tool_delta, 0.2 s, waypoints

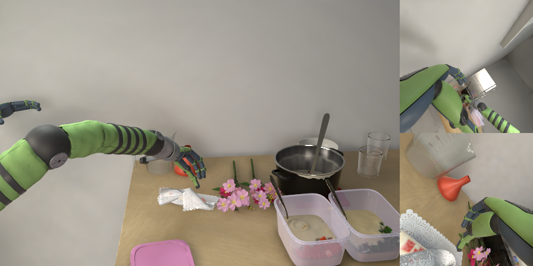R -21 729 1304, 51 86 -2, 31 -16 94, 35, tips 15 16 147, 23 66 144, 7 66 144. L -605 506 1369, 82 -7 -57, -57 7 -82, 118, tips 15 27 141, 23 -110 144, 6 -110 144. Camera 779, -1 39 92, 100 2 0

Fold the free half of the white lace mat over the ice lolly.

R503481452504502498501t500500500i500500499m500500500 L500500500
